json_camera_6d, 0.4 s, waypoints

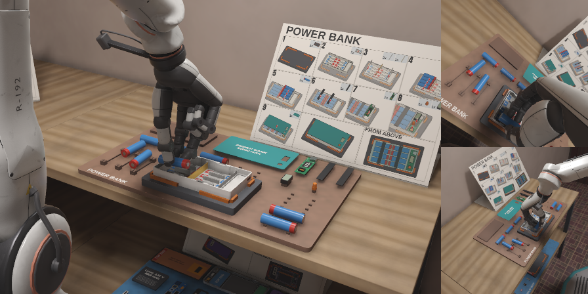R -90 17 1006, -10 99 12, 48 -6 88, 13, tips 22 51 175, 33 85 177, 9 85 177, -15 61 80, -31 60 73. Camera 527, 4 -90 -43
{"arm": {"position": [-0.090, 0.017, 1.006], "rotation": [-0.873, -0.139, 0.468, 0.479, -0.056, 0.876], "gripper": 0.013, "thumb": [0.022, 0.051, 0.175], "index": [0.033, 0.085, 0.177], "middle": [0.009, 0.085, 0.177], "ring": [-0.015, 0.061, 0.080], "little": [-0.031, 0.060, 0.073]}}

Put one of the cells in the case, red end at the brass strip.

{"arm": {"position": [-0.092, 0.020, 1.008], "rotation": [-0.872, -0.124, 0.473, 0.482, -0.047, 0.875], "gripper": 0.000, "thumb": [0.023, 0.064, 0.171], "index": [0.032, 0.080, 0.175], "middle": [0.008, 0.079, 0.174], "ring": [-0.015, 0.062, 0.079], "little": [-0.031, 0.060, 0.073]}}
